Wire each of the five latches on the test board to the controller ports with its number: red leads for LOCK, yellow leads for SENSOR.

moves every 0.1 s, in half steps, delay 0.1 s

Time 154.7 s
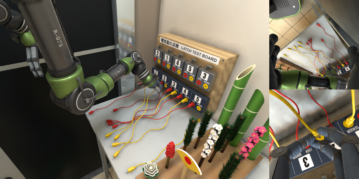C535 R536619426556569546469467589000t500493642i512514646m488498643e454571343 L415566391521597509521486597126t500575645i512426647m488426647e345571334

R509498505
R507498504
R508496502
R507498504
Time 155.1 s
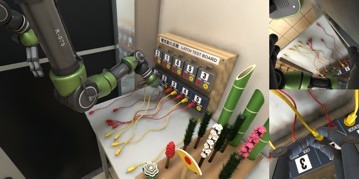C535 R539619428556569546468467589000t500493642i512514646m488498643e456570345 L415566391521597509521486597126t500575645i512426647m488426647e345571334

R511498505
R516500509
R525500515
R530500519t500514493i500482492m500492496
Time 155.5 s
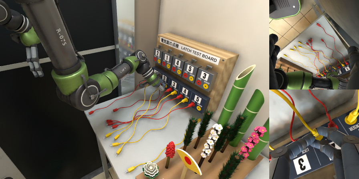C535 R541619429556569546468467589000t500493642i512514646m488498643e458570348 L415566391521597509521486597126t500575645i512426647m488426647e345571333

R526498518t500517491i500479491m500490494
Rt500520489i500477489m500487493
R514498508t500523486i500475488m500486492
Rt500525483i500472486m500484490
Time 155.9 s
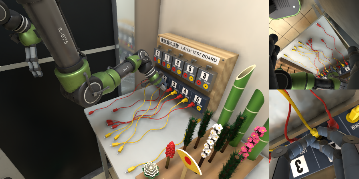C535 R543619431555570546468467589000t500494642i512513646m488496642e459570350 L414566391521597509521486597126t500575645i512426647m488426647e345571333

Rt500526482i500471485m500483489
R511498507
R501496502t500525483
R495494496
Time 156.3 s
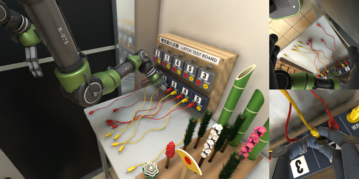C535 R543620431555570546468467589000t500495641i512514646m488495642e459570350 L414566391521597509521486597126t500575645i512426647m488426647e345571333

R493494496
Rt500520488i500477489m500488492
R496494501t500507497i500492497m500496498
R497494503t500499500i500501500m500501500
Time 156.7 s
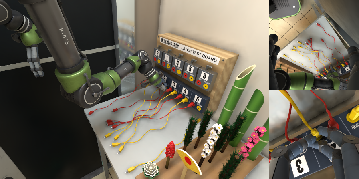C535 R543619431555569546468467589000t500495641i512514646m488495642e459570348 L415566392521597509521487597126t500575645i512426647m488426647e345571334

Rt500498500i500502500m500501500
Rt500498499i500503499m500502499
Rt500498500i500504500m500504500
Rt500496501m500515502
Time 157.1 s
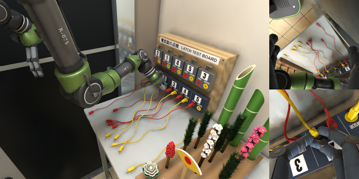C535 R543619431556569546468467589000t500491641i512516646m488497642e459570349 L415566391521597509521486597126t500575645i512426647m488426647e345571334

Rt500494503i500501500m500517504
Rt500493503m500517505
R498498499i500499500m500517505
R493494496m500518505
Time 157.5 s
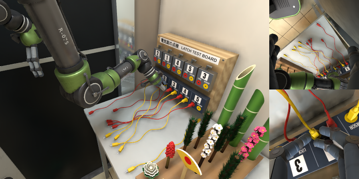C535 R542619431556569546468467589012t500484644i512518646m488507643e459570349 L415566391521597509521486597126t500575645i512426647m488426647e345571334

R488488492t500497501i500501501m500520506
R475474485t500497501i500502500m500518505
R467462476m500514503
R462454458i500501500m500502500
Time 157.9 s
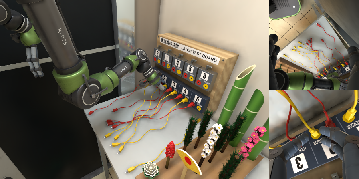C535 R540617430556569546468467589023t500481645i512518647m488524648e457570347 L415566391521597509521487597126t500575645i512426647m488426647e345571334

R467456437498498499500m500493499
R488468408497496497500m500491498
R510484380497494495500m500493499
R526498360496494493500m500496499
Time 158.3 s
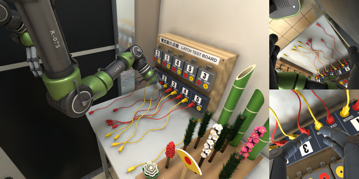C535 R536610418555569546466468589024t500480646i512519647m488522647e449571334 L415566391521597509521486597126t500575645i512426647m488426647e345571334

R532504351496494491500
R535506350494494490500
R535506350494494490500
R535506350494494490500
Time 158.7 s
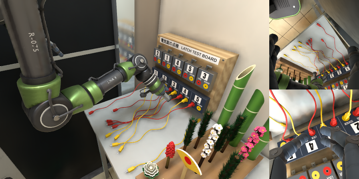C535 R541611395556568547462471588022t500480646i512519647m488519647e440570326 L415566391521597509521487597126t500575645i512426647m488426647e345571334

R537510357494494490500
R539524386494494492500
R545542425
R551564474497498497500
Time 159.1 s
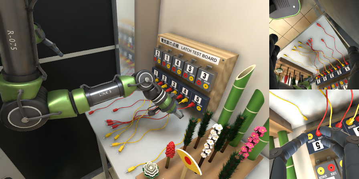C535 R548612371557567547456476587022t500480646i512519647m488519647e428568327 L415566391521597509521486597126t500575645i512426647m488426647e345571334

R556580513
R558588537
R558586545
R554574546
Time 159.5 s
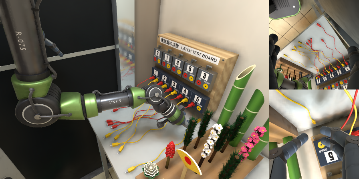C535 R557626370558567547455478587022t500480646i512519647m488519647e437570331 L415566391521597509521486597126t500575645i512426647m488426647e345571334

R550560543
R547544540
R542530534
R529516522
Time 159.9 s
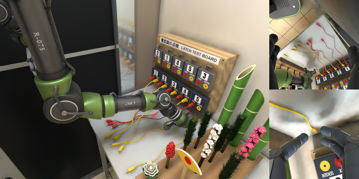C535 R567638378558566547455478587022t500480646i512519647m488519647e450571336 L415566391521597509521486597126t500575645i512426647m488426647e345571334

hold
hold
hold
hold
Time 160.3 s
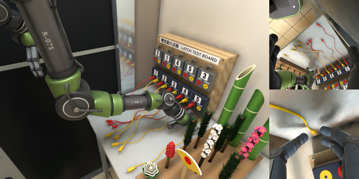C535 R571640382558567547455478587022t500480646i512519647m488519647e455571338 L415566391521597509521487597126t500575645i512426647m488426647e345571333

hold
R504502486495528496500
R509502475488556492500
R510504470484570489500
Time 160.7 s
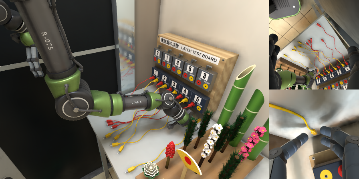C535 R571640381560567544458478588022t500480646i512519647m488519647e456571338 L415566391521597509521486597126t500575645i512426647m488426647e345571334

R510506472486562490500
R505514481491540494500
R503518490495520496500
R496516493
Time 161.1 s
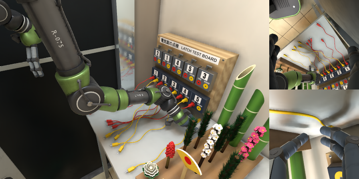C535 R573642376574565514492487599022t500480646i512519647m488519647e462570343 L415566391521597509521486597126t500575645i512426647m488426647e345571334

R488510491
R472504482
R457504474
R448504469i500498500
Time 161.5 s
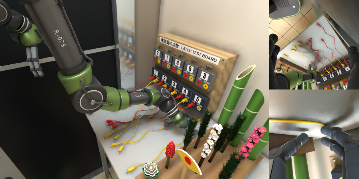C535 R572644374575565511495488599023t500480646i512521647m488519647e463570344 L415566391521597509521486597126t500575645i512426647m488426647e345571333

R447502467i500497499
R449502467i500496499
R452500470i500495499
R467488478i500495499
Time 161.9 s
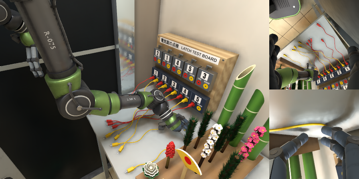C535 R564644369575565511495488599024t500480646i512522647m488519647e454571338 L415566391521597509521486597126t500575645i512426647m488426647e345571334

R484478491501496502500i500495499
R509474511507488504500i500497499
R529480529513478506500i500501500
R542488543516470509500
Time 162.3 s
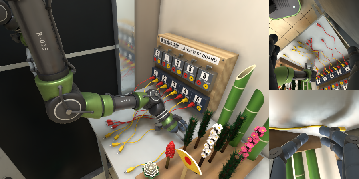C535 R560641368574566514493487599021t500480646i512517646m488519647e449571335 L415566391521597509521486597126t500575645i512426647m488426647e345571334

R547494546520466510500
R549496549520464512500
R547496546520466510500
R533494532515476506500
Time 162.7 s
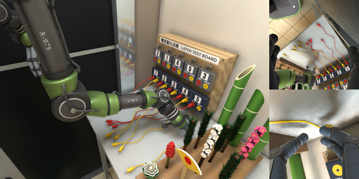C535 R568640376565567535476475594022t500480646i512518646m488519647e454571338 L415566391521597509521486597126t500575645i512426647m488426647e345571334

R517496515
hold
hold
hold
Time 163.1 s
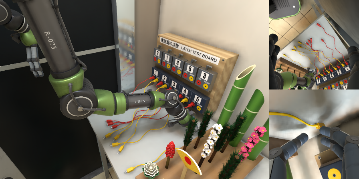C535 R573640381559567545467469589022t500480646i512518646m488519647e458571339 L415566391521597509521486597126t500575645i512426647m488426647e345571333

R504500507500480500500
R512502516500460500500
R519502520500446500500
R519502520500446500500
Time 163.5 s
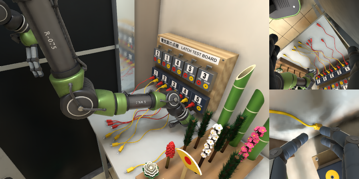C535 R574640383552567553455469583022t500480646i512518646m488519647e461570339 L415566391521597509521486597126t500575645i512426647m488426647e345571334

R515498512500462500500
hold
hold
hold
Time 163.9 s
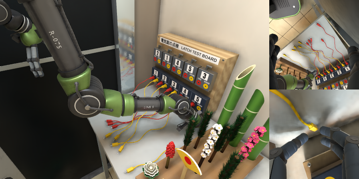C535 R576641386539567563438468572022t500480646i512518646m488519647e464570340 L415566391521597509521486597126t500575645i512426647m488426647e345571334

hold
hold
hold
R505506505500494500500t500501500m500499500
R509512511500488500500t500503500i500497500m500496500
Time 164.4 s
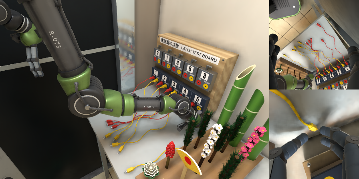C535 R576641386539567563438468572022t500480646i512518646m488519647e465570340 L415566391521597509521486597126t500575645i512426647m488426647e345571333

R512516509501486498500t500507498i500495499m500495499
R507518506t500503500i500497500m500497500
R502514501t500504500i500496500m500495500
R498510499t500503501i500496501
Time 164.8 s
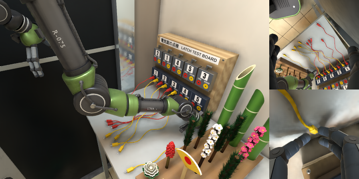C535 R578643387535567566433469568013t500485645i512515646m488515646e469569341 L415566391521597509521486597126t500575645i512426647m488426647e345571333

Rt500504500i500496500m500495500
Rt500504500i500495500m500495500
Rt500499500i500499500m500495500
Rt500499500m500495500
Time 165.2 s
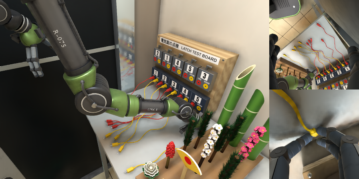C535 R578645387536566566433469568006t500488645i512512647m488510647e469569341 L415566391521597509521486597126t500575645i512426647m488426647e345571333

Rt500501500i500498500m500497500
Rt500515493i500487495m500490495
Rt500528484i500477489m500481489
Rt500533477i500469483m500476485
